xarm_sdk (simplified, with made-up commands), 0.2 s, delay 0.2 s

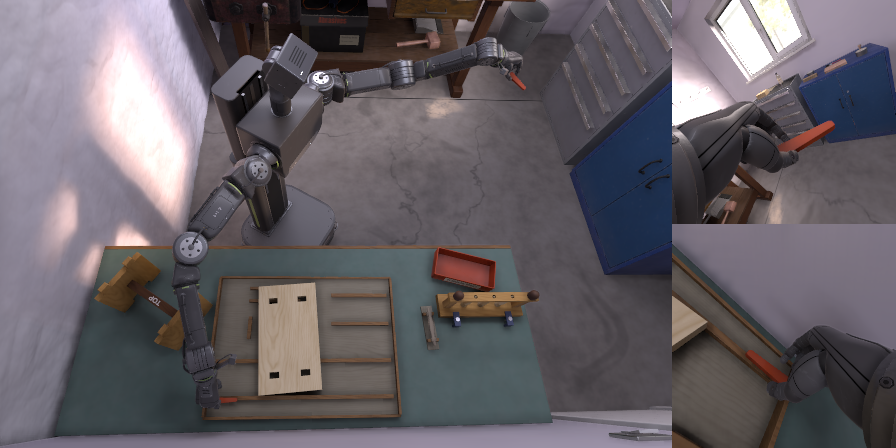R 321 -806 72, -1 2 -100, 55 -84 -2, 19, tips 13 17 104, 13 61 105, 5 37 63, -8 34 55, -18 32 50. L 659 619 352, 38 19 -91, -46 -81 -36, 6, tips 14 -26 104, 13 -53 106, 5 -37 55, -8 -36 49, -18 -34 45. Base. Camera 583 -660 1306, -18 39 -90, 87 49 5
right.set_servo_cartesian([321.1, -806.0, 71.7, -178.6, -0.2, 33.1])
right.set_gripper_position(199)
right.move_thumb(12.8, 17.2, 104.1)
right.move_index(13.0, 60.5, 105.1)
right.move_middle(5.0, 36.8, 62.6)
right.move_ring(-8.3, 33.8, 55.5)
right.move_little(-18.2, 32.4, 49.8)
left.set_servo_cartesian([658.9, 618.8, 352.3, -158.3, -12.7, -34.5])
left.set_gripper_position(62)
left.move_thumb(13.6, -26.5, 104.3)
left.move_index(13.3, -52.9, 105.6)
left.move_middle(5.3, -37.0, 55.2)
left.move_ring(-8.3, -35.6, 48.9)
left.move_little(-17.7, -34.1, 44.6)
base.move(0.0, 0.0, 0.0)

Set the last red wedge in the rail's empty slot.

right.set_servo_cartesian([309.3, -834.7, 61.3, -179.9, 2.7, 32.2])
right.set_gripper_position(197)
right.move_thumb(12.9, 17.1, 104.1)
right.move_index(13.1, 60.8, 105.1)
right.move_middle(4.9, 36.8, 62.7)
right.move_ring(-8.3, 33.9, 55.6)
right.move_little(-17.9, 32.1, 49.9)
left.set_servo_cartesian([660.9, 617.6, 351.7, -157.8, -12.5, -35.0])
left.set_gripper_position(0)
left.move_thumb(14.3, -32.7, 103.1)
left.move_index(13.8, -46.8, 103.6)
left.move_middle(5.3, -37.0, 55.0)
left.move_ring(-8.4, -35.7, 48.8)
left.move_little(-17.4, -34.0, 44.8)
